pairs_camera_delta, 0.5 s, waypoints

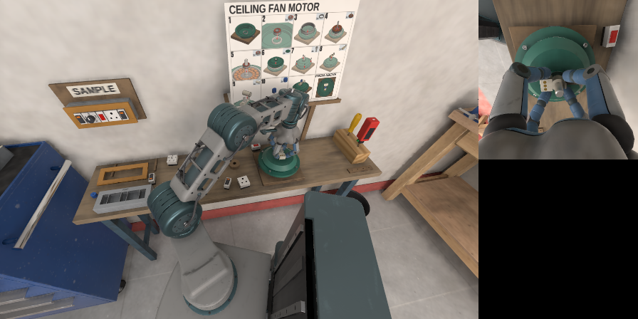R 185 -38 835, -1 61 79, 59 -64 50, 37, tips 0 -31 157, 24 0 156, 0 25 157, -33 0 157. Base. Head -78 48. Camera 704, 0 -67 -74

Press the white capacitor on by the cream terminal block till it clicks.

position x=+0 y=+0 z=+0 rotation rx=+0.0 ry=+0.0 rz=+0.1 grip=+17 thumb thumb_x=+0 thumb_y=-5 thumb_z=+0 index index_x=+11 index_y=+0 index_z=+1 middle middle_x=+0 middle_y=+12 middle_z=+0 ring ring_x=-3 ring_y=+0 ring_z=+0 | base forward=+0 left=+0 turn_left=+0.0 | head pan=+0.1 tilt=+0.0
